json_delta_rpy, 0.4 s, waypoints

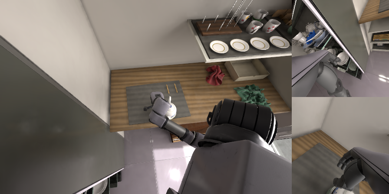R 315 -364 255, 2 -1 -100, 59 -80 2, 33, tips 14 23 124, 23 70 125, 5 71 125, -11 40 66, -27 38 59. L 130 280 111, -9 0 -100, -100 0 9, 96, tips 15 12 123, 26 -105 124, 5 -106 125, -16 -106 122, -40 -102 103. Base. Head -60 63. Camera 192 -54 988, 23 -39 -89, -86 -51 0

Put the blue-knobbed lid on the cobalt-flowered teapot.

{"done": true}
